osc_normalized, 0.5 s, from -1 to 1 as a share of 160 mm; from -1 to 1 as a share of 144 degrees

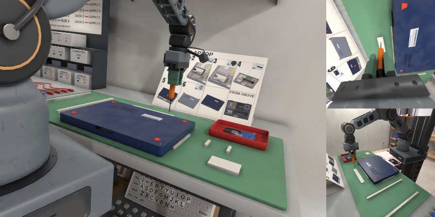R 634 120 146, 0 0 -100, -99 -17 0, 18. Base. Camera -10 -317 257, 78 57 -27, 61 -78 12

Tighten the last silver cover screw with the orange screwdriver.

[0.002, -0.005, -0.037, 0.000, 0.000, 0.000, 0.80, 0.000, 0.000, 0.000]
